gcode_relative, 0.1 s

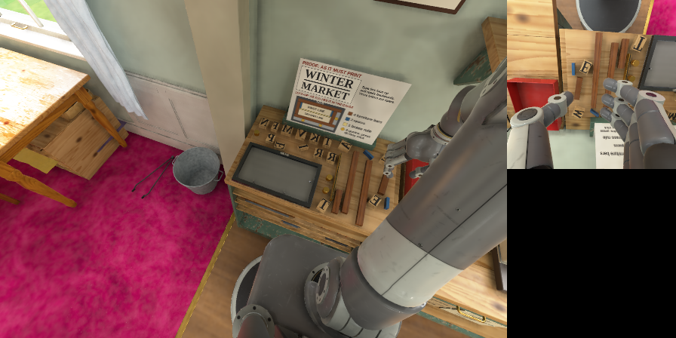R 512 -157 248, -1 2 -100, 2 100 2, 50, tips 0 -45 176, 30 28 178, 0 28 178, -30 28 178. Base. Camera 2 180 878, 46 17 -87, 35 -94 0

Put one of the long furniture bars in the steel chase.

G91 G1 X2.1 Y3.6 Z-6.8 A0.0 B0.0 C0.0 S37.3
M100 (thumb) 0.0 3.4 0.0
